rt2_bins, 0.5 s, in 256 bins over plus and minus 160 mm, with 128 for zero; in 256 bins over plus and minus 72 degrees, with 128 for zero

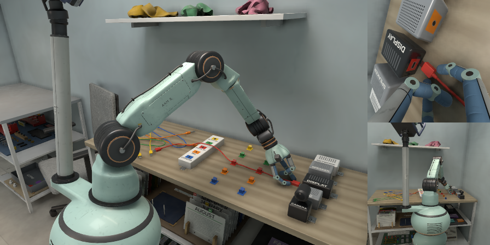R 458 -407 20, -3 -65 -76, 4 76 -65, 35, tips 0 28 103, 20 14 144, -22 9 148. Base. Camera -478 -604 622, 73 57 -37, 60 -80 -3

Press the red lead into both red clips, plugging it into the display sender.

0 128 128 128 128 128 128 244 128 128 128 115 117 129 151 117 121 128 128 128
